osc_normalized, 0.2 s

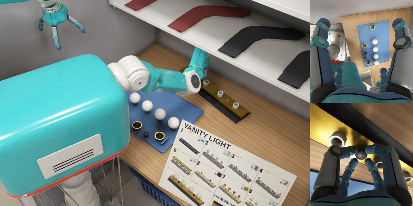R 220 -762 58, -1 -1 -100, -100 5 1, 23, tips 0 -18 123, 18 0 122, 0 19 123, -18 0 123. L 272 -139 511, 32 -19 -93, 78 -50 37, 126, tips 0 73 123, 73 0 123, 0 -73 123, -73 0 123. Base. Camera -698 70 1157, 58 -36 -73, -51 -86 2

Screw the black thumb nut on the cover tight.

[-0.001, 0.000, 0.009, 0.002, 0.001, 0.648, 0.56, 0.000, -0.007, 0.004, 0.000, 0.000, 0.000, 0.000, 0.000, 0.000, -0.007, 0.000, 0.004, 0.000, 0.000, 0.000, 0.000, 0.000, 0.000, -1.00, 0.000, 0.000, 0.000, 0.000, 0.000, 0.000, 0.000, 0.000, 0.000, 0.000, 0.000, 0.000, 0.000, 0.000, 0.000]
